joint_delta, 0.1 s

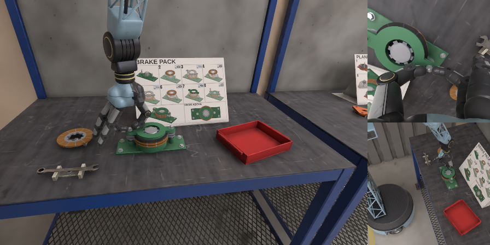R joints 45 71 25 100 -65 26 -85, 629 -263 76, 0 1 -100, -37 93 1, 11, tips 0 -17 158, 30 110 169, 0 17 161, -30 109 169. Torso joints 892. Base. Camera -1 -283 447, 84 -24 -49, -25 -97 4

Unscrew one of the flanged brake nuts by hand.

R467486457502563465712502t500498500i500500500m500501500r500501499 B500500500
